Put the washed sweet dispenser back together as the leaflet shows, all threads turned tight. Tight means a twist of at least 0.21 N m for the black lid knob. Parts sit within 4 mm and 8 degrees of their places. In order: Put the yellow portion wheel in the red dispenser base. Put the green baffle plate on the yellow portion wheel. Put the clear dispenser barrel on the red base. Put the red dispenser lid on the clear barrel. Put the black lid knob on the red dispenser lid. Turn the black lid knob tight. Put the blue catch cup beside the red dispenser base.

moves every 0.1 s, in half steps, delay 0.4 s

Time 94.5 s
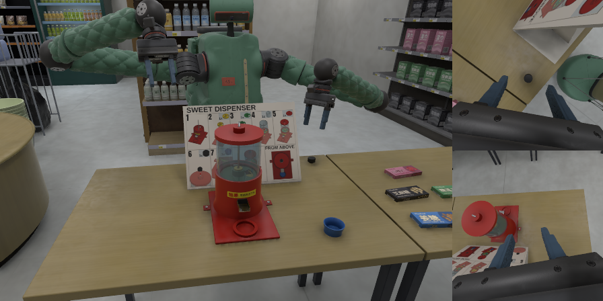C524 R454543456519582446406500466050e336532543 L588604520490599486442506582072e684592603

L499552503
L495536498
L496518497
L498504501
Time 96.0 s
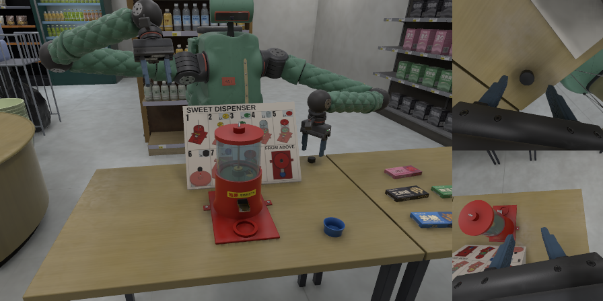C524 R453543456519582446406500466050e335532543 L589628522500600500435500576072e684592603

Le509452491
Le509448491
Le506448490
Le507448492
Le504452491
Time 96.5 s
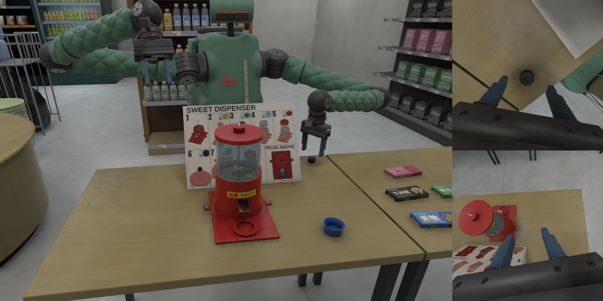C524 R453543456519582446406500466050e335532543 L589628522500600500435500576072e686586602

Le504450491
Le500446487
Le501450490
Le498450488
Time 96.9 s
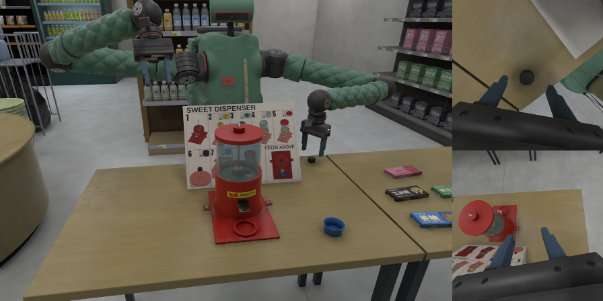C524 R453543456519582446406500466050e335533543 L589628522500600500435500576072e688574601

Le499450489
Le498450488
Re507496492 Le495452487
Le492450486
